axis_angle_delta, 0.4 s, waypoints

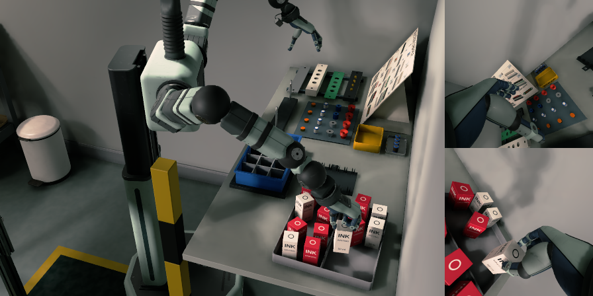R 558 -459 154, 0 1 -100, 100 -6 0, 22, tips 14 16 105, 12 63 105, 5 38 53, -8 35 48. L 469 226 345, 0 0 -100, -100 0 0, 81, tips 13 10 103, 18 -89 104, 3 -89 105, -11 -90 102. Base. Camera 359 -1401 1076, -10 81 -58, 99 10 -3

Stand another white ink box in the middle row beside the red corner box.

right position: -1.9 5.7 5.0; rotation: -0.05 0.00 1.00 8.3; gripper: 0.7; thumb: 0.0 1.7 -0.4; index: 0.2 -1.7 -0.4; middle: 0.0 0.0 0.0; ring: 0.0 0.0 0.0
left position: 0.0 0.0 0.0; rotation: -0.99 -0.10 -0.01 0.1
base: 0.0 0.0 0.0
